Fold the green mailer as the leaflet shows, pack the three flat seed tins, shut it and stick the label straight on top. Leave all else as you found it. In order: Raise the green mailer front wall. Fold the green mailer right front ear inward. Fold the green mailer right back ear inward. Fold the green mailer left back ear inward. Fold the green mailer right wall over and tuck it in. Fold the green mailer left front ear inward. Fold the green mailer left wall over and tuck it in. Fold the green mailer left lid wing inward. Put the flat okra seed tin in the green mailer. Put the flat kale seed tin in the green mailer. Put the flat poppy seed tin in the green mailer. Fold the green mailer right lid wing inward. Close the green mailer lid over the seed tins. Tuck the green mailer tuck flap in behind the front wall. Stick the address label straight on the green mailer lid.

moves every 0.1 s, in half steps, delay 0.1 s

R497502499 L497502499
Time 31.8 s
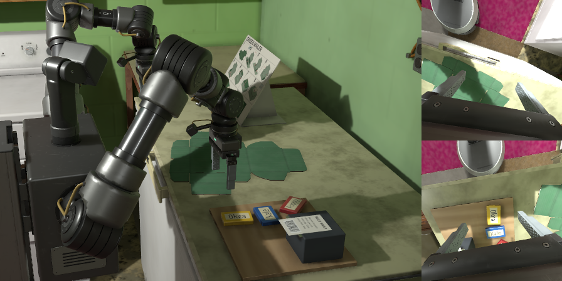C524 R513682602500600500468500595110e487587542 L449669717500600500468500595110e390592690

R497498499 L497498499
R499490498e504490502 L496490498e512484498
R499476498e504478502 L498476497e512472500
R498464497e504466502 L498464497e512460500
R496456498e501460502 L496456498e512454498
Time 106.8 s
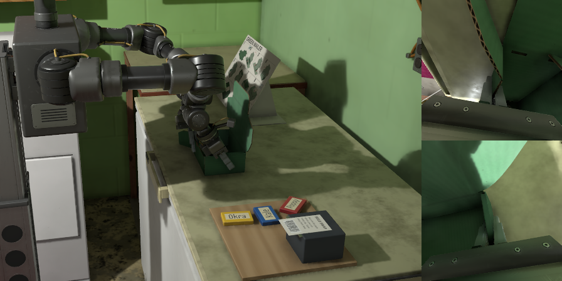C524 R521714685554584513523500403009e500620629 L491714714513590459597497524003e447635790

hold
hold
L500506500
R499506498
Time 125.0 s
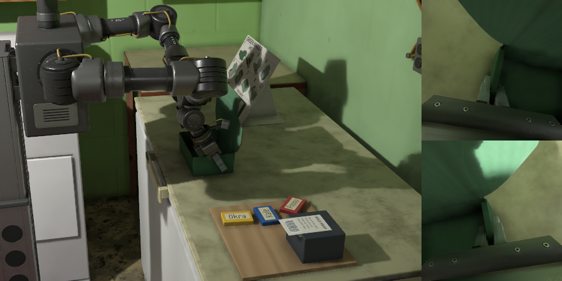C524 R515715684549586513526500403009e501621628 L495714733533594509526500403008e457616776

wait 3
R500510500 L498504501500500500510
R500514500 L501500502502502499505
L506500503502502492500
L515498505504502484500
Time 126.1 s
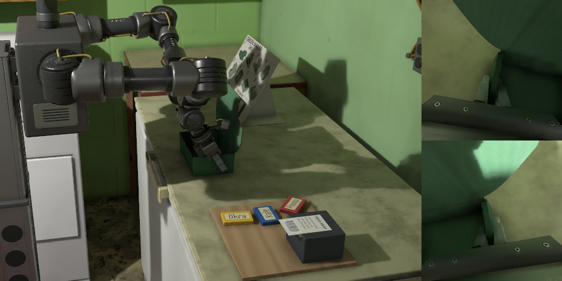C524 R515715684549586513525500403009e501621628 L498713734545589512525500403013e457617775

L523506508
L513516506503498494500
L507522505
L506526506
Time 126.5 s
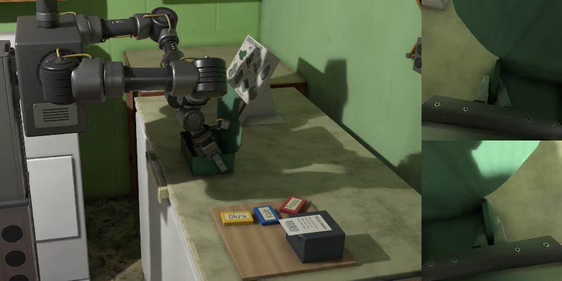C524 R515715684549586513525500403009e501621629 L503713735554583514525500403014e458618775

L506530506
L508534507
L508536507
L508534507
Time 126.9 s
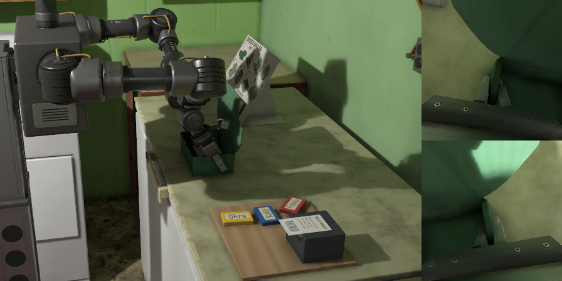C524 R515715684549586513525500403009e501621629 L503715735552584513525500403013e457619775

L511534507
hold
hold
L511528507
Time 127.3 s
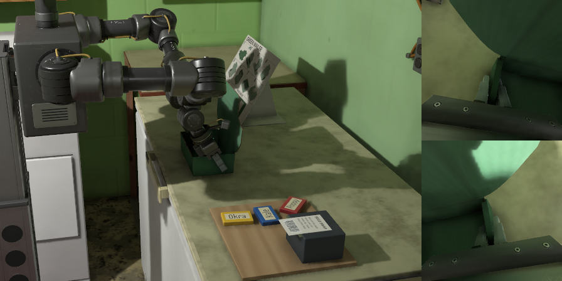C524 R515715684549586513525500403009e501621629 L502715735551585513525500403013e457619775

L506514506502498492500
L499502503501498495500
L499500503
L501500502503500494500
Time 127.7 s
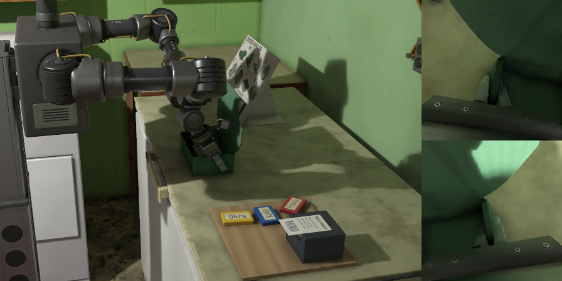C524 R515715684549586513525500403009e501621629 L502715735549586512525499403014e457619776

L501502502
hold
hold
L500496500503502494497
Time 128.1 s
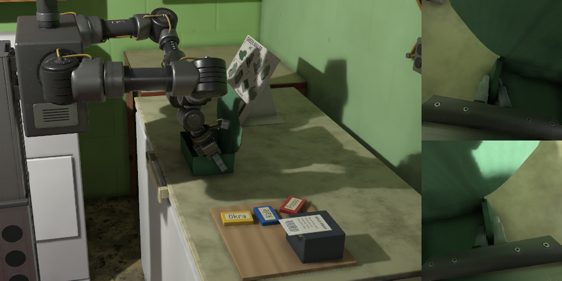C524 R515715684549586513525500403009e501621629 L502715735550586513525500403013e457619775

L500490500502504492500
L499492503502502492500
hold
L501506506
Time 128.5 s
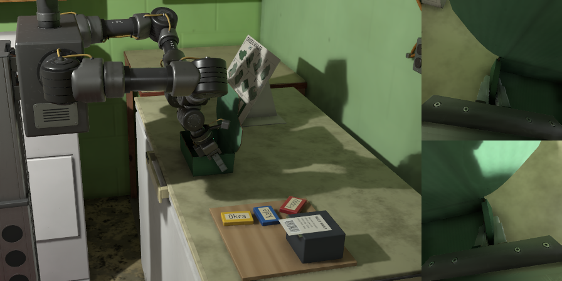C524 R515715684549586513526500403009e501621628 L502713735553584513524500403011e457618775

L503514505
L505518504
L506524506502500499500
L508530507
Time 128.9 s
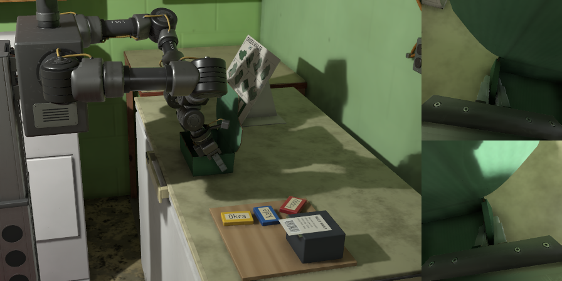C524 R515715684549586513526500403009e501621628 L502714735554583513524500403011e457619776

L509534508
L511538507
L512538509
L512538509
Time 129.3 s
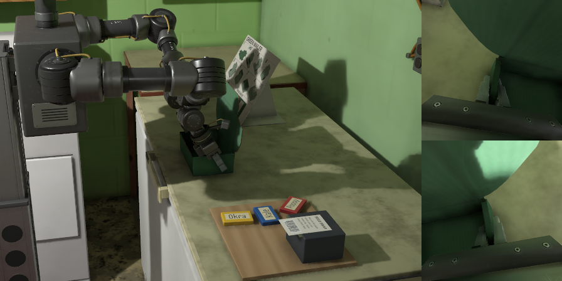C524 R515715684549586513525500403009e501621628 L502715735553584513524500403011e457620776

hold
hold
hold
hold
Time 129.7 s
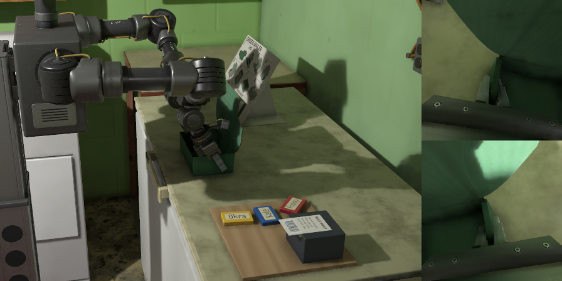C524 R515715684549586513525500403009e501621628 L501715735551585512524500403011e457620776

L508526507504498491495
L505518504504498491495
L502516503504498491495
L502518503504498491495
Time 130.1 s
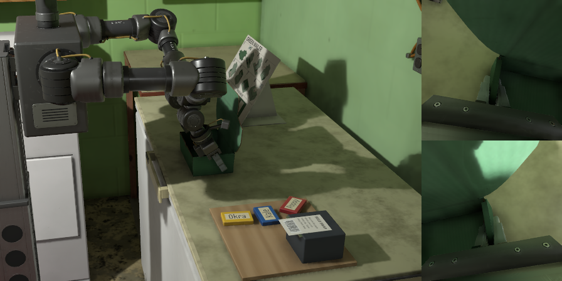C524 R515715684549586513525500403009e501621628 L501715735551585512524499403010e457620776

L504520502504498491495
L505524501504498491503e506516490
L505528501e506520490
L506532503e504522491
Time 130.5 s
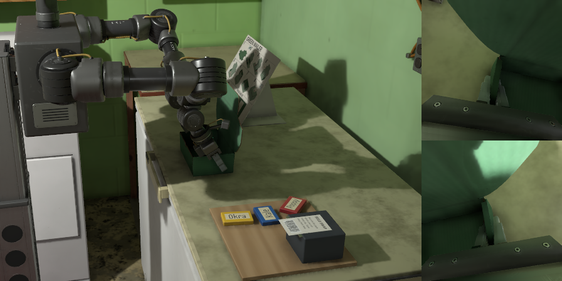C524 R515715684549586513525500403009e501621628 L501715735550585513524500403008e457620775

L506534503501498490500
L506534503
hold
L507532505
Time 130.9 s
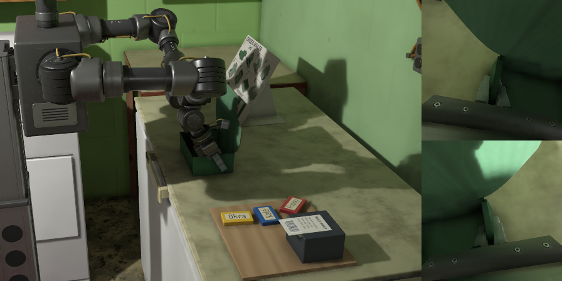C524 R515715684549586513525500403009e501621628 L501716735549586512525500403011e457619775

hold
hold
hold
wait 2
L506516503505500488512
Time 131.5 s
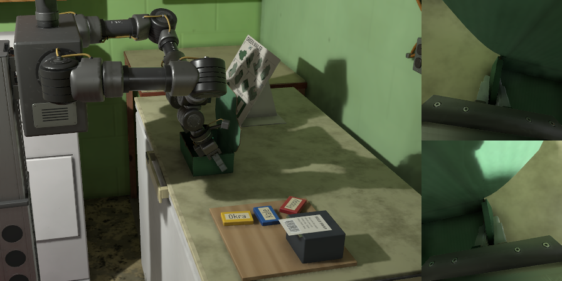C524 R515715684549586513525500403009e501621628 L501716735548587512525500403011e457619775

L504500502504500491500
L502488499502500492500
L498474497500502493500
L482452492
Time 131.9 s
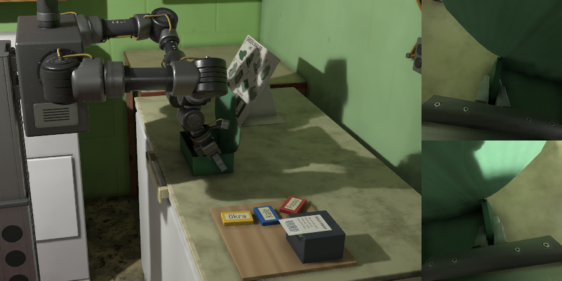C524 R515715684549586513525500403009e501621628 L501714735549586513525501403012e457618775

L466432492501500497500
L459424493e494426497
L462428501498494504500
L477450532479476516500
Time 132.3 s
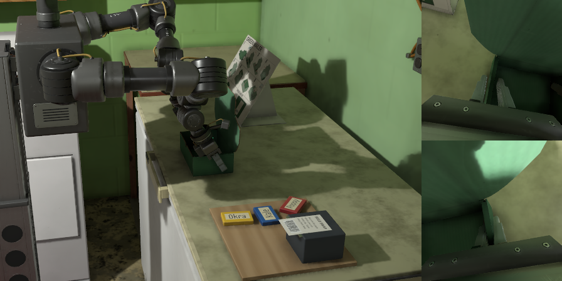C524 R515715684549586513525500403009e501621628 L494700734550585512524500403023e456608775

L494474561459456533532
L509494580448446541500
L514500582445444541500
L517500578447444540500
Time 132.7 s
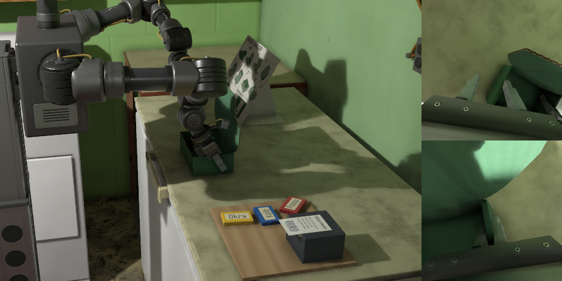C524 R515715684549586513525500403009e501621628 L493694747528596499555483418055e445603792

L523498572447444540500
L541496555447446540500
L561496539448446541500e534526471
L574496517449446540500e563520434
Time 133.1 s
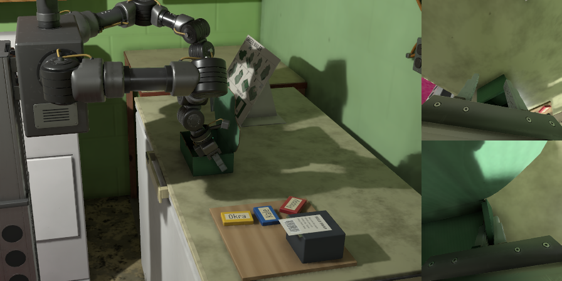C524 R515715684549586513525500403009e501621628 L500693761506594467587479456055e437610803

L579494505452448537500e572522413
L574492485458454531500e573538403
L569490463465462527500e569550396
L547494434478476517500e550540418
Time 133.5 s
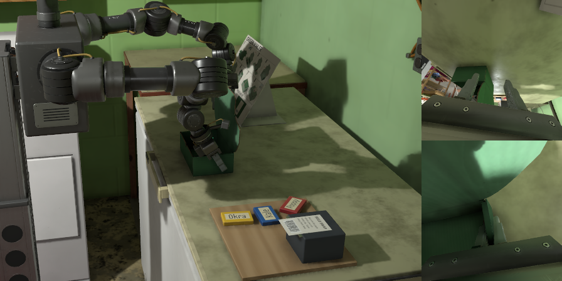C524 R515715684549586513525500403009e501621628 L516692761500579439600495494055e450615788

L522498418e526520453
L486504435496496500500e492512514
L452506468493498500500e462516563
L441504485488500500500e453518575
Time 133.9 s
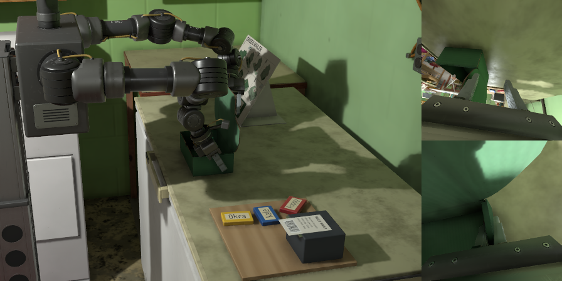C524 R515715684549586513525501403009e501621629 L519691747501574433600501502055e455621780

L446504478486502499500e459526558
L458502462484500500500
L471500450482500501500
L484500447479498500500
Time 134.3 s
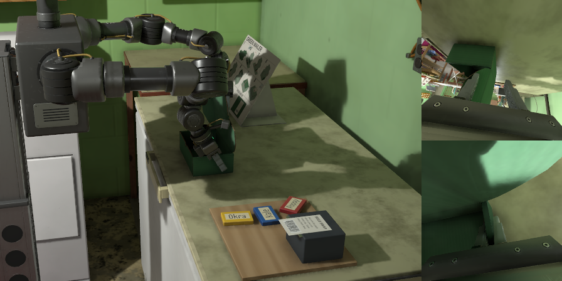C524 R515715684549586514526500403009e501621628 L509691742501567425600500502055e444626795

L495500452477496500500
L503500457477492500500
L507498459478492499490
L508500461483492498500
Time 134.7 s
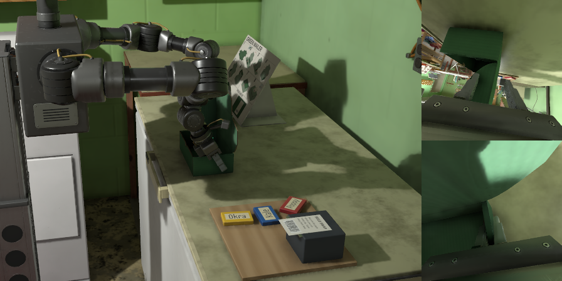C524 R515715684549586514526501403009e501621628 L508690733504554416600500505055e441635797

L509500467487492498500
L508502477493494500500
hold
hold
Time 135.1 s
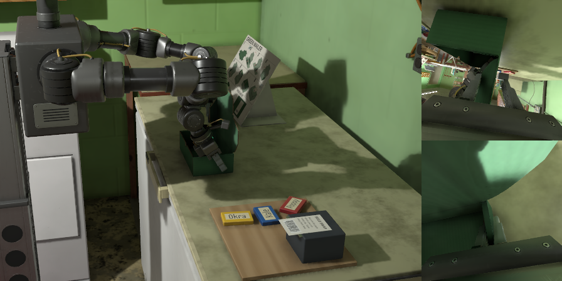C524 R515715684549586514526501403009e501621628 L510690727508548412600500509046e440641797

hold
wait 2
L508502493500496500480
L513502490500494500462
L511502491
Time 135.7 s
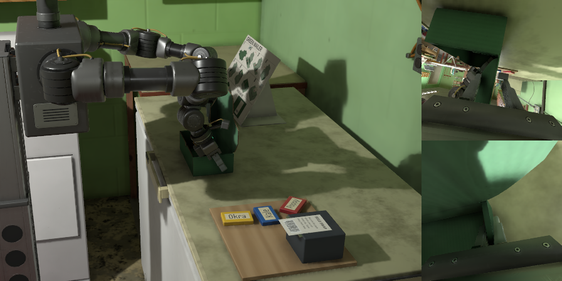C524 R515715684549586514526501403009e501621628 L510690727509548413599500510046e440641797

hold
hold
hold
hold
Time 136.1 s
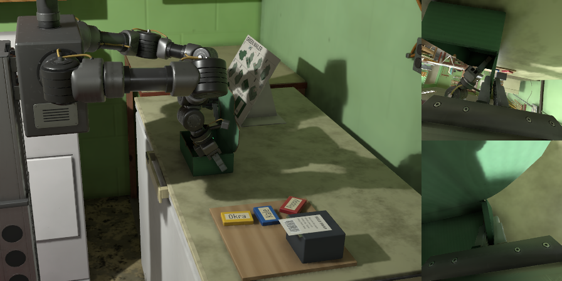C524 R515715684549586513526500403009e501621628 L511690726510548413599500512008e440642796

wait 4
L500502500500502500526
L499500503
L497494515
L494478545
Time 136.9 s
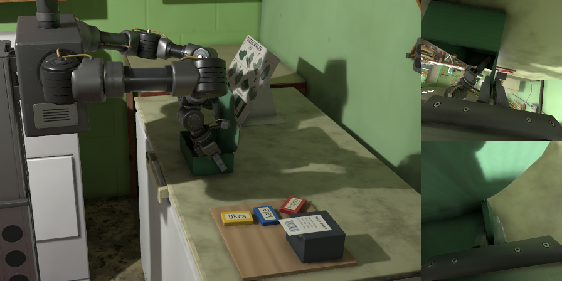C524 R515715684549586513525500403009e501621628 L512690726510547413599501512015e440642796

R499514498499500498511 L488464571
R499514498500502496500 L476474567502502496496
R502516499501504495500 L463498549509508492500
R502520499502504492500 L454514536530526476500
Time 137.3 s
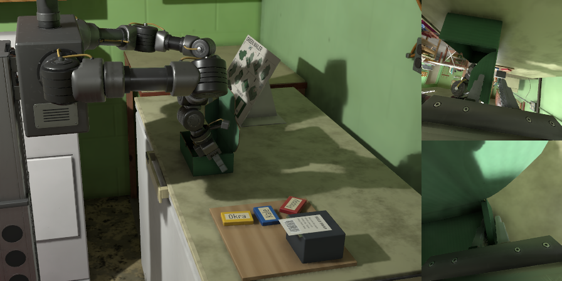C524 R515715684549586513525500403020e501621629 L509684738510548413599499511034e436636802

R504526500 L452516532552546459500
R504534500 L451518528563556450500
R507538500501502490500e496524516 L451522523565558449500
R509538499 L453522518567558448500
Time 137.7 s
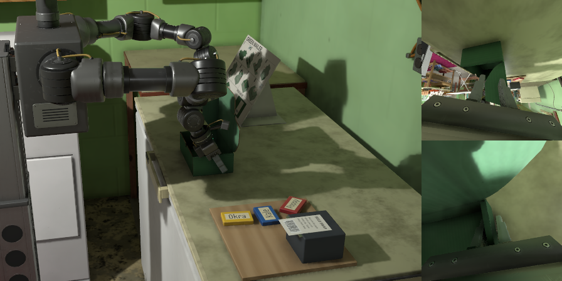C524 R515716684549586513524501403020e501622629 L499686745504571430595475480030e434624806

L455520514567558448500e496434500
L458516510567558448500
R509530499 L461514508565556449500
R506508499501502486500 L463512507565556449500
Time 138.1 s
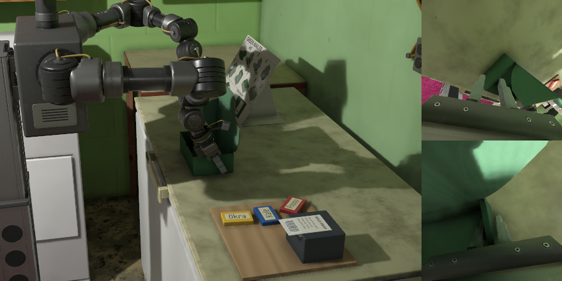C524 R515716684547587512524501403020e501621629 L488690748515593468563466430030e431611808

R502484499500502488500 L466508508562554451500
R489458497500500493500 L479502503539536468500
R471436494500500500500 L490498499
R456432491499500505500
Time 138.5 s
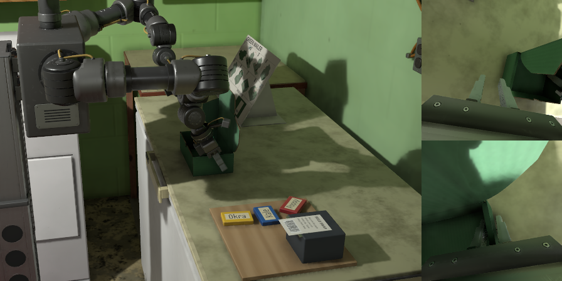C524 R514713684548587512524500403020e501618629 L482691749539592496524486404030e434607805

R447440489498500508500e492428509 L495502499
R446446490497500511500e486418515
R446450490497502511500e485428511
R463468491498502508500
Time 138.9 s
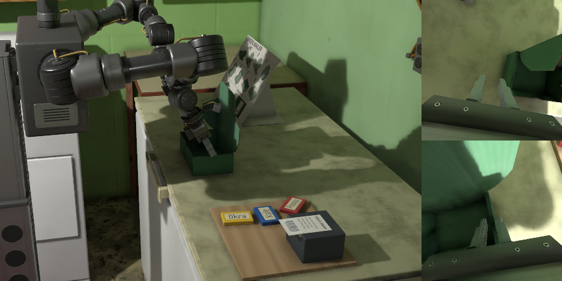C524 R504699682543590511524500403020e499604631 L481691749539592497524486404030e434606805

R484488496498500504500
hold
hold
hold
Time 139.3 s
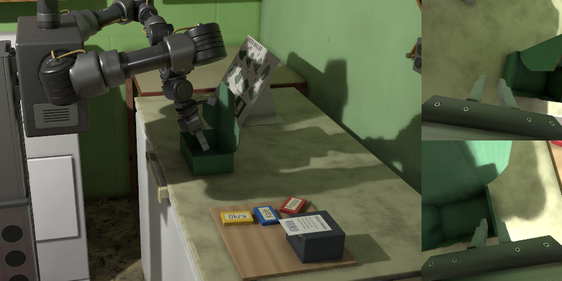C524 R500695681540591509524500403020e498599631 L481691749539592496524486404030e434606805

hold
hold
hold
hold
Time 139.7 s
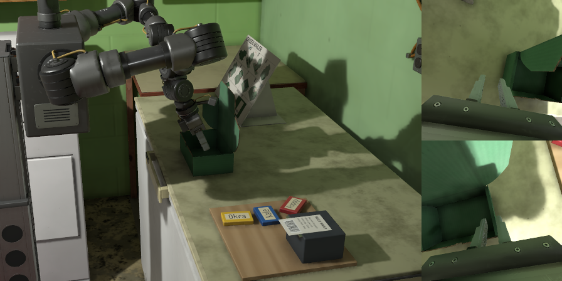C524 R500695681539591509524500403020e498599631 L482691749539592496524486404030e434606805

hold
R495502499
R492500498 L497504499
R492498498
hold
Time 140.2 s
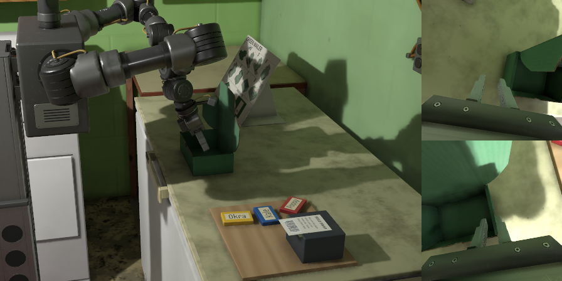C524 R500695681539591509524500403020e498599632 L482691749539592496524486404030e434607805

hold
hold
R510500453
R522496409500500500540
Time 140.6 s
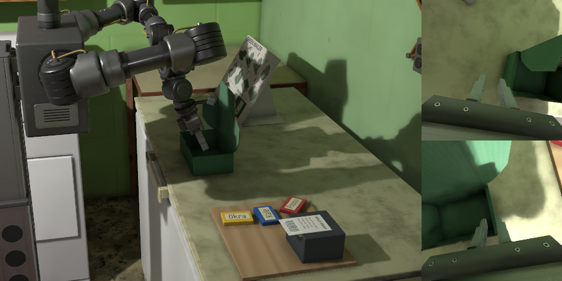C524 R499695680539591509524500403020e498599632 L482691749539592496524486404030e434607805

R527496386500500500540e516494375
R527496383500500500540e506492370
R527500386499502503540
R527502390500506504540 L497504502
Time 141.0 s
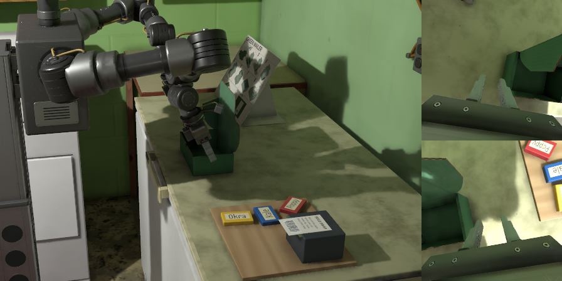C524 R506694657539592509524500403047e500597609 L482691749539592497524486404030e434606805

R530502391499506505538
R530504388499506505500
R530508388499506505500e458510374
R532508387500506507500
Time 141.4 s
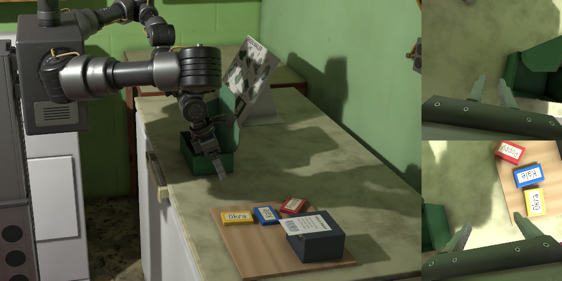C524 R512694634536593507520500402092e496600579 L482691749539592496524486404030e434607805

R530508391498506508500
R529514394497506506500
R526536409498506504500
R522556425
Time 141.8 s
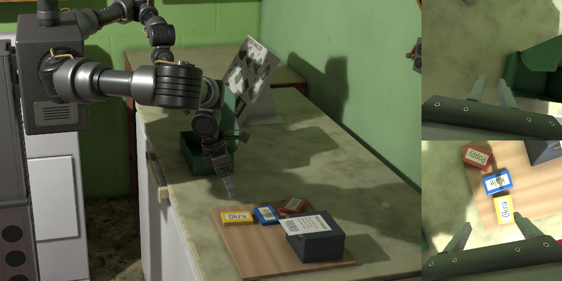C524 R519697612531595505515500401092e485604556 L482691749539592496524486404030e434607805

R512544456
hold
hold
hold
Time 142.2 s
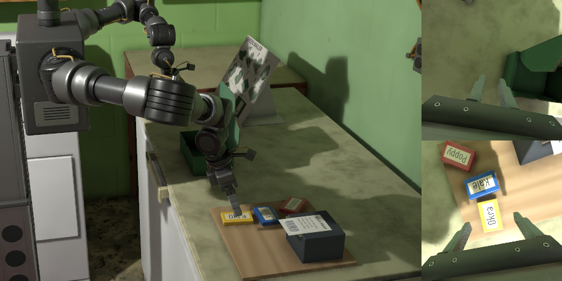C524 R522704604531595504514500401092e480610549 L482691749539592497524486404030e434606805

R497500502
hold
hold
R494528506500500500494
